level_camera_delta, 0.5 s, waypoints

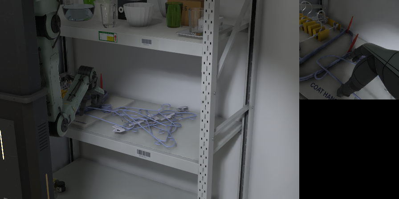R -306 847 2176, -23 97 8, 42 2 91, 105, tips 19 -6 149, 30 118 150, 8 119 150, -13 48 80. Base. Camera 901, 0 35 94, 100 1 0

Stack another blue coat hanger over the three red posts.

R498508501500500500497t500502500i501498500m500496500r500500500 B500500500
